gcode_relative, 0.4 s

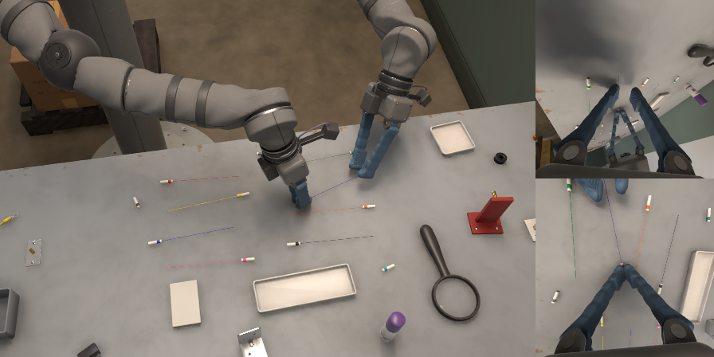R 704 59 18, 23 16 -96, 95 -23 19, 0. L 732 195 35, 26 -54 -80, 85 -26 45, 22. Camera 1058 -309 926, -41 32 -85, 62 78 0

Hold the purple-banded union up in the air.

T1 G91 G1 X-0.4 Y-2.1 Z-2.1
